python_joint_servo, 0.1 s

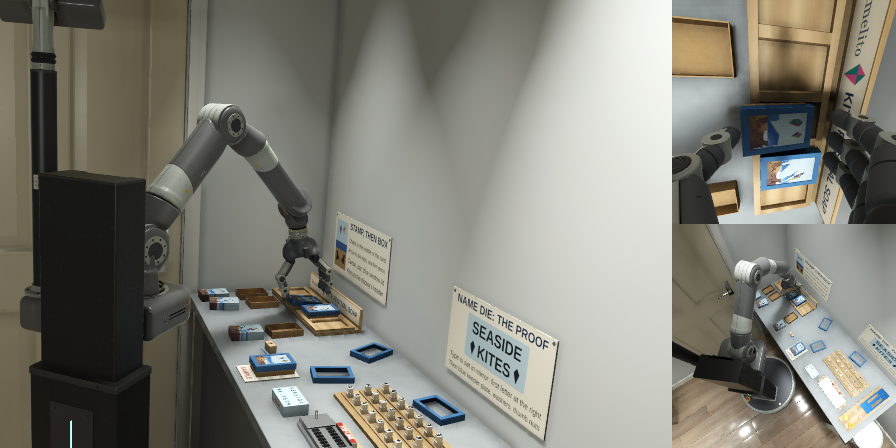R joints 16 36 -2 96 -19 45 25, 646 -207 78, 13 -14 -98, 65 -73 19, 107, tips 0 -67 176, 30 64 178, 0 64 178, -30 64 178. Torso joints 773. Base. Camera -1189 -888 658, 94 30 -18, 32 -94 7
arm.servo_j([0.271, 0.635, -0.033, 1.680, -0.332, 0.777, 0.444])
arm.gripper.move(0.107)
arm.move_thumb(0.000, -0.067, 0.176)
arm.move_index(0.030, 0.064, 0.178)
arm.move_middle(0.000, 0.064, 0.178)
arm.move_ring(-0.030, 0.064, 0.178)
torso.move(0.773)
base.move(0.000, 0.000, 0.000)

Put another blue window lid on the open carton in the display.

arm.servo_j([0.139, 0.571, -0.147, 1.807, -0.396, 0.558, 0.661])
arm.gripper.move(0.108)
arm.move_thumb(0.000, -0.066, 0.175)
arm.move_index(0.030, 0.065, 0.178)
